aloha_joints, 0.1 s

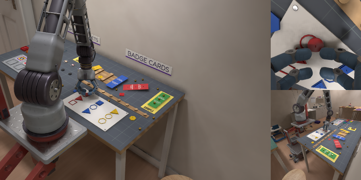R joints -24 39 126 -7 26 81, 618 142 830, -16 -13 -98, 64 -77 0, 11, tips 18 -14 130, 18 14 131, -18 14 130, -18 -14 130. Torso joints 448. Base. Camera -138 -694 1657, 67 46 -58, 59 -80 5
[-0.418, 0.687, 2.205, -0.121, 0.456, 1.406, 0.09, 0.018, -0.014, 0.130, 0.018, 0.014, 0.131, -0.018, 0.014, 0.130, -0.018, -0.014, 0.130, 0.448, 0.000, 0.000, 0.000]

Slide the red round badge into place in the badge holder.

[-0.421, 0.701, 2.208, -0.132, 0.434, 1.439, 0.09, 0.018, -0.013, 0.130, 0.018, 0.014, 0.130, -0.018, 0.014, 0.130, -0.018, -0.013, 0.130, 0.448, 0.000, 0.000, 0.000]
